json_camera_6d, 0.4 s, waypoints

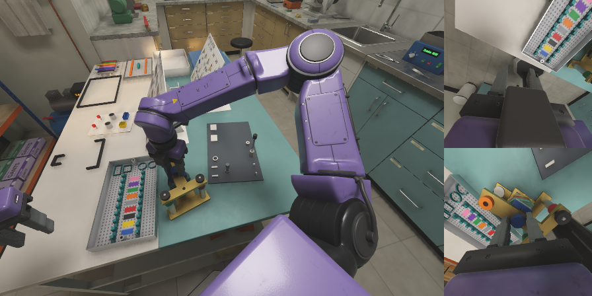R -149 67 552, 0 66 75, 96 20 -18, 35. L -402 179 373, 0 66 75, 86 -39 34, 42. Base. Head -40 49. Camera 600, 0 -66 -75
{"right": {"position": [-0.149, 0.067, 0.552], "rotation": [0.266, -0.723, 0.638, 0.964, 0.198, -0.177], "gripper": 0.035}, "left": {"position": [-0.402, 0.179, 0.373], "rotation": [-0.514, -0.643, 0.567, 0.858, -0.386, 0.340], "gripper": 0.042}, "base": [0.000, 0.000, 0.000], "head": [-0.698, 0.850]}

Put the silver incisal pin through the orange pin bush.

{"right": {"position": [-0.100, 0.021, 0.544], "rotation": [0.266, -0.722, 0.638, 0.964, 0.199, -0.177], "gripper": 0.035}, "left": {"position": [-0.402, 0.179, 0.373], "rotation": [-0.515, -0.644, 0.566, 0.857, -0.387, 0.340], "gripper": 0.042}, "base": [0.000, 0.000, 0.000], "head": [-0.696, 0.850]}
